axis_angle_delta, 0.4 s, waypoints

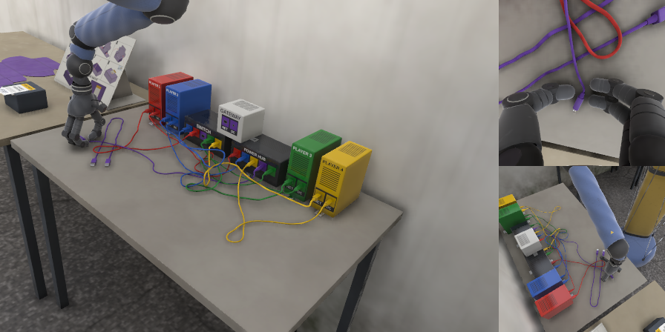R 734 -305 4, 0 0 -100, -90 43 0, 22, tips 0 -23 158, 15 22 160, -15 22 160. Base. Camera -518 -732 673, 86 -9 -50, -4 -99 11

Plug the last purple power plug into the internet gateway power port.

position: -0.1 0.0 -0.6; rotation: 0.17 -0.98 0.13 0.2; gripper: 2.2; thumb: 0.0 0.0 0.0; index: 0.0 0.0 0.0; middle: 0.0 0.0 0.0
base: 0.0 0.0 0.0
